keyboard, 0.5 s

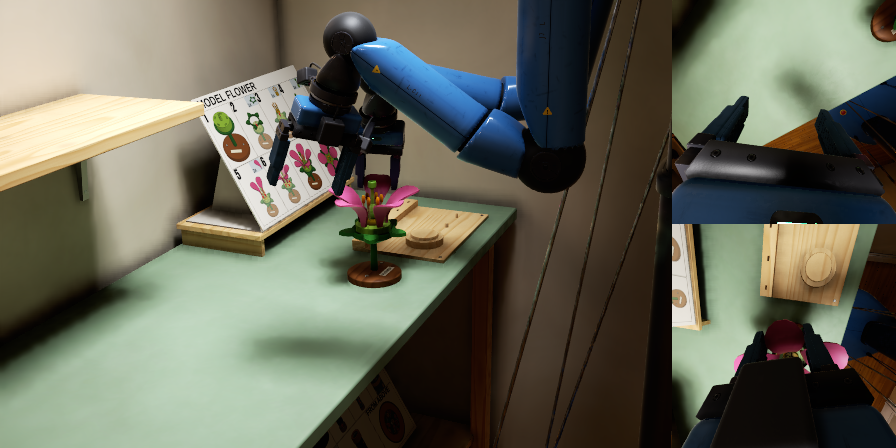R 61 497 1623, -1 95 30, 99 6 -15, 53. L -60 387 1278, -32 94 11, 91 28 30, 94. Base. Camera 665, -1 34 94, 100 4 0

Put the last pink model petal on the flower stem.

R> a5 f7 w1 k1 l3 x10
